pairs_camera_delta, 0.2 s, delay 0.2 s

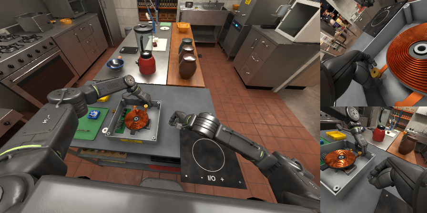R 58 85 535, -44 57 69, -6 -79 61, 0, tips 13 36 102, 20 42 105, 4 41 105, -8 35 51, -18 34 46. L -95 -2 720, 0 62 78, -97 -18 14, 36, tips 13 -15 104, 20 -63 105, 5 -64 105, -8 -34 55, -19 -34 49. Base. Head 6 52. Camera 624, 0 -62 -78

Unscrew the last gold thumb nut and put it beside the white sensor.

R: position x=+0 y=+0 z=+0 thumb thumb_x=+1 thumb_y=+1 thumb_z=-1 index index_x=+0 index_y=-2 index_z=-1 middle middle_x=+0 middle_y=+0 middle_z=-1 ring ring_x=+0 ring_y=+0 ring_z=+0 little little_x=+0 little_y=+0 little_z=+0 | L: position x=+0 y=+0 z=+0 rotation rx=+0.0 ry=-0.1 rz=+0.1 grip=-21 thumb thumb_x=+0 thumb_y=-12 thumb_z=+0 index index_x=+0 index_y=+10 index_z=+0 middle middle_x=+0 middle_y=+12 middle_z=+0 ring ring_x=+0 ring_y=+0 ring_z=+0 little little_x=+1 little_y=+1 little_z=+1 | base forward=+0 left=+0 turn_left=+0.0
